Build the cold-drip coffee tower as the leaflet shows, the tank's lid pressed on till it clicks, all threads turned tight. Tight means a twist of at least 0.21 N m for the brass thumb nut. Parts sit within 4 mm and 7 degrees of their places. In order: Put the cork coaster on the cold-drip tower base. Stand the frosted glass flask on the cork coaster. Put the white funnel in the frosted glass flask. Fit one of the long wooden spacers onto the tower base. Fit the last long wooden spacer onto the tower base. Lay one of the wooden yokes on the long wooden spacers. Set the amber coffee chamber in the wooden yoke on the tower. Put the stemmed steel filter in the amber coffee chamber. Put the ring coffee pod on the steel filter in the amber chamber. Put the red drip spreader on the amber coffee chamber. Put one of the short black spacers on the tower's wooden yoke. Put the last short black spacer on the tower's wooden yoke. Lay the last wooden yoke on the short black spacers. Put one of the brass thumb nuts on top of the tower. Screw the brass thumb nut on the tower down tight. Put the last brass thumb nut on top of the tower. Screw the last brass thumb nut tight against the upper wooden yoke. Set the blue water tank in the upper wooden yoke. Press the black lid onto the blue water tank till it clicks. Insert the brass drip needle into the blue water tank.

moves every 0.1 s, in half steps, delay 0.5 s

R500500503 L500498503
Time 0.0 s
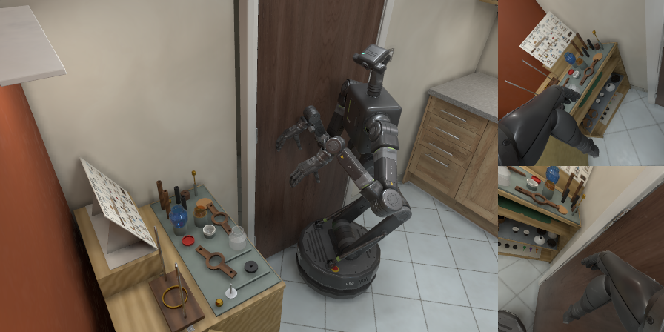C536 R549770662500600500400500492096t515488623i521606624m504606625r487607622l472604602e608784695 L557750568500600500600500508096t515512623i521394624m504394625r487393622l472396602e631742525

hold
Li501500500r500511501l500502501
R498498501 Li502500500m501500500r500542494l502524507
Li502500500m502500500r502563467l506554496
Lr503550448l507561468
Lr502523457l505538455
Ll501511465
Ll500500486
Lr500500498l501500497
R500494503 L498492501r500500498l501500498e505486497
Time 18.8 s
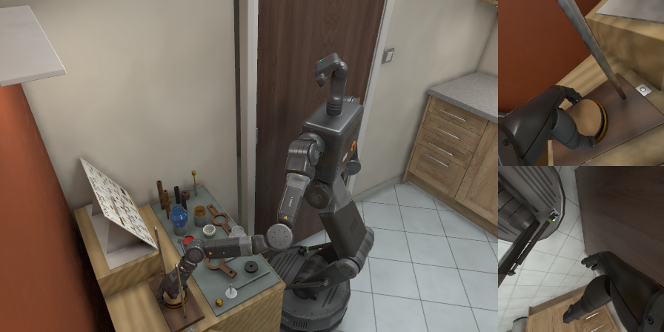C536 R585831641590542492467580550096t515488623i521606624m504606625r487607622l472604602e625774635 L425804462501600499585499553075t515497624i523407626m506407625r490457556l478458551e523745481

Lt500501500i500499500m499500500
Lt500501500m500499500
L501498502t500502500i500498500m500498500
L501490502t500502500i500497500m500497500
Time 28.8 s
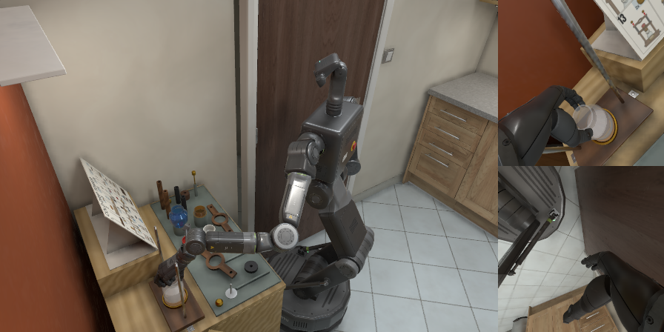C536 R585831641591542492467580550096t515488623i521606624m504606625r487607622l472604602e624774635 L425784462500600500596500529045t516483624i524423625m506424625r490457556l478458550e526739475

L500498503t500494500i500503500m500503500
Lt500501500i500499500m500499500
L500496503t500501500i500499500m500499500
L500488503t500501500i500498500m500498500
L500474503i499500500m500499500
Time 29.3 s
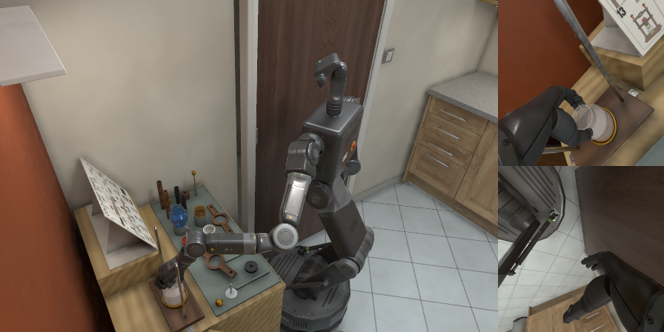C536 R585831641591542492467580550096t515488623i521606624m504606625r487607622l472604602e624774635 L425786462500600500596500529046t516484625i524423626m506423625r490457556l478458550e526740476

L501460504t500503500i500497500m500497500e501484487
L500452507t500509500i500491500m500491500r500501502l500501501
L509460523500504500500t499512500i500488500m500488500r500502506l500502505
L517472542500508500500r500502504l500502504
L534492569500512500500r500503504l501501506
L544500589500516500500r500501505
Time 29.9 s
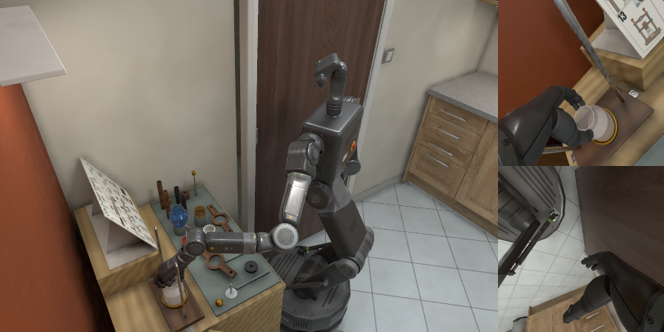C536 R585831641591542492467580550096t515488623i521606624m504606625r487607622l472604602e624774635 L425783462500600500596500529050t516486625i524421626m506421625r490457556l478458550e526739476

L553510605500520500500l501500504
L553512609500520500500r500499503
L553518612502520499500r500500502e540518508
L547520611500520497500r500500501
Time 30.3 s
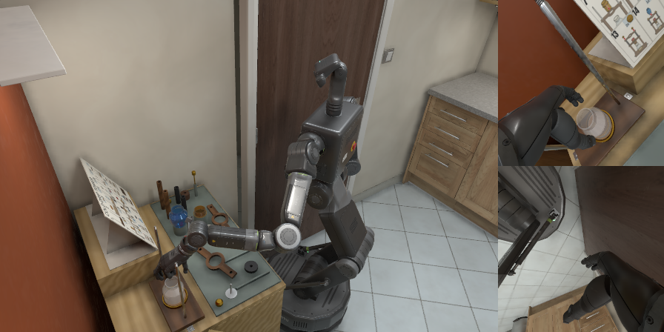C536 R585831641591542492467580550096t515488623i521606624m504606625r487607622l472604602e625775635 L427777467500600500597500526073t515497625i524409626m506409625r490459560l478461555e528738474

L544522613500520497500
L538522615500520500500
L533524619500520500500
L529526620500520500500
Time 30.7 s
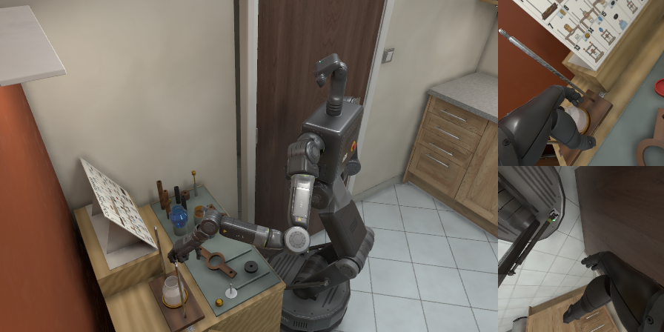C536 R585831641591542492467580550096t515488623i521606624m504606625r487607622l472604602e625775635 L437779486499600500599501514074t515498625i524409626m506409625r490460565l479461559e537743475

L522528620502520499500
L516528619502520499500
L510526613500520500500
L508524607500518500500
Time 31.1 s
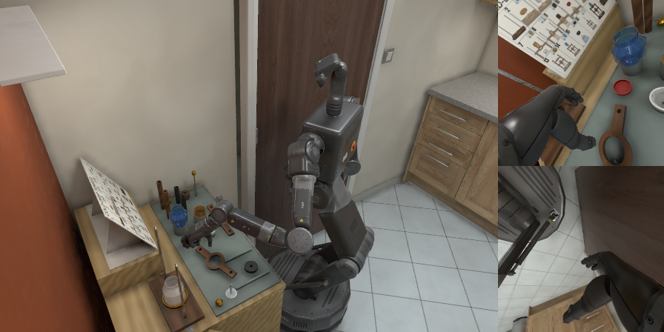C536 R585831641591542492467580550096t515488623i521606624m504606625r487607622l472604602e624774635 L446784508500600500600500501075t515498625i524409626m506409625r490460566l479461559e541746478

L504520588500514500500
L501514563500510500500
L500508537
L500504517
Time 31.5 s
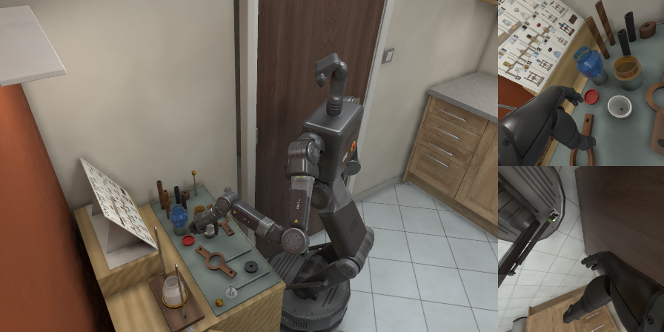C536 R585831641591542492467580550096t515488623i521606624m504606625r487607622l472604602e624774635 L450789531500600500599500487074t515498625i524409626m506409625r490460566l479461559e538751482

hold
hold
hold
L498508501t500496500i500504500m500504500
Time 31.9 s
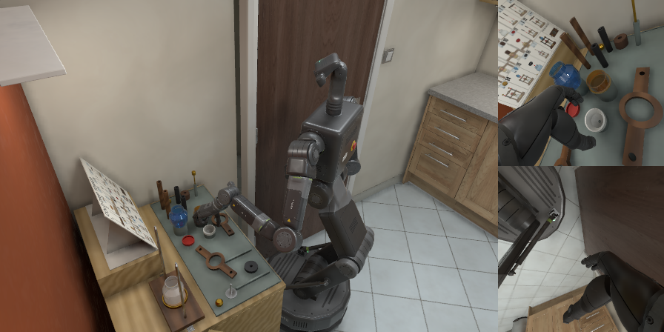C536 R585831641591542492467580550096t515488623i521606624m504606625r487607622l472604602e624774635 L450793546500600499598500478074t515498625i524409626m506409625r490460566l479461559e533756489

L498518501502502499500
L498536501t500496500
L500546503t500496500m500502500
L500544503t500499500m500501500
L500530503t500497500i500501500m500502500
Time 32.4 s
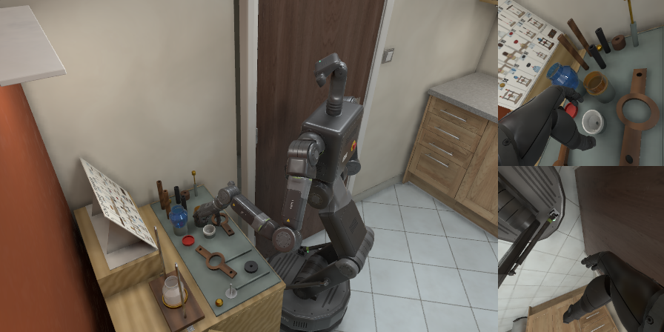C536 R585831641591542492467580550096t515488623i521606624m504606625r487607622l472604602e624774635 L451793547500600500598500478074t515498625i524409626m506409625r490460566l479461559e532757490

L500516503t500492500i500505500m500505500r500499498l500500498
L501508502t500496500i500504500r500500501l500501500
Lt500493500i500508500m500509500r500500501l500500501
Lt500490500i500512500m500512500
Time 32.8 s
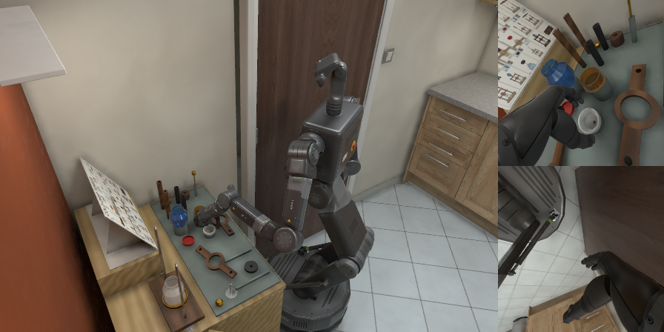C536 R585831641591542492467580550096t515488623i521606624m504606625r487607622l472604602e624774635 L450800547501600501597500477066t515494625i524413626m506413625r490460566l479461559e534758491

Lt500494500i500512500m500508500
Lt500498499i500500499m500501499
L500500503t500491498i499502499m500503498r500500498l500500498
Lt501483498i499505499m500506498r500500497
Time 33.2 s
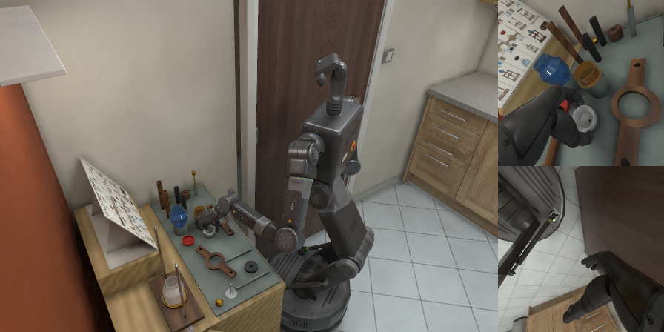C536 R585831641591542492467580550096t515488623i521606624m504606625r487607622l472604602e624774635 L450804547500600501597500477056t515488625i524416626m506417625r490460565l479461558e535759492

Lt501482497i499508499m500508498l501500497
Lt501482498i499509499m500510498r500500497
L498496501i499510499r500500497l501499497
L498494501r500500497
